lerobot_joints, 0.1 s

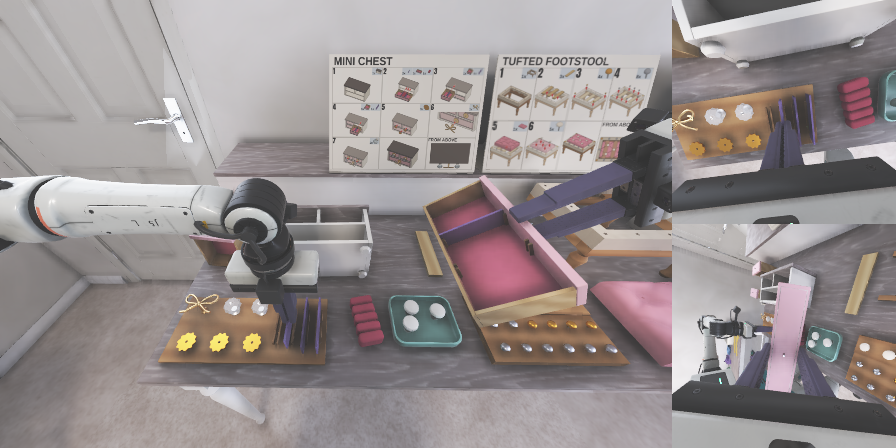R joints 78 81 -63 96 -38 88 -159, 401 -282 264, 0 82 -58, 0 -58 -82, 49. L joints 92 32 -95 119 -90 85 86, 359 92 65, 0 -1 -100, -1 -100 1, 3. Torso joints 293. Base. Head 0 42. Camera 154 0 489, 74 0 -67, 0 -100 0
{"right_j1.pos": 78.0, "right_j2.pos": 81.2, "right_j3.pos": -62.7, "right_j4.pos": 96.1, "right_j5.pos": -37.9, "right_j6.pos": 87.6, "right_j7.pos": -159.3, "right_grip.pos": 39, "left_j1.pos": 92.0, "left_j2.pos": 32.5, "left_j3.pos": -94.9, "left_j4.pos": 119.3, "left_j5.pos": -90.4, "left_j6.pos": 85.5, "left_j7.pos": 86.0, "left_grip.pos": 2, "t1.pos": 293.3, "forward.pos": 0.0, "left.pos": 0.0, "turn_left.pos": 0.0, "pan.pos": 0.1, "tilt.pos": 42.1}

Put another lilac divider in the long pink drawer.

{"right_j1.pos": 78.0, "right_j2.pos": 81.3, "right_j3.pos": -62.7, "right_j4.pos": 96.0, "right_j5.pos": -37.8, "right_j6.pos": 87.6, "right_j7.pos": -159.4, "right_grip.pos": 31, "left_j1.pos": 95.1, "left_j2.pos": 31.6, "left_j3.pos": -90.7, "left_j4.pos": 118.6, "left_j5.pos": -85.1, "left_j6.pos": 87.8, "left_j7.pos": 81.7, "left_grip.pos": 0, "t1.pos": 293.3, "forward.pos": -0.1, "left.pos": -0.1, "turn_left.pos": 0.0, "pan.pos": 0.1, "tilt.pos": 42.0}
